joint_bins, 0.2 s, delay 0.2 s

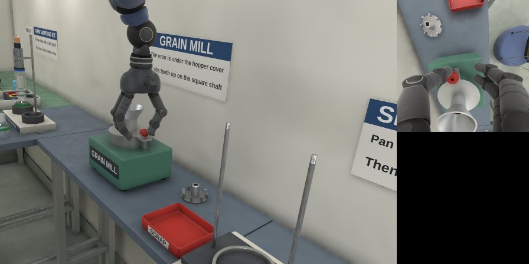R joints 125 26 -120 107 -69 25 -2, 735 -104 182, 1 0 -100, -98 18 -1, 48, tips 0 -35 177, 15 35 178, -15 36 178. Torso joints 553. Base. Camera 280 -866 482, 63 71 -31, 76 -64 9

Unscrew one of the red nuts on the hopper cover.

127 124 130 126 128 129 132 86 128 128 128 128 128 128 128 128 128 128 128 128 128
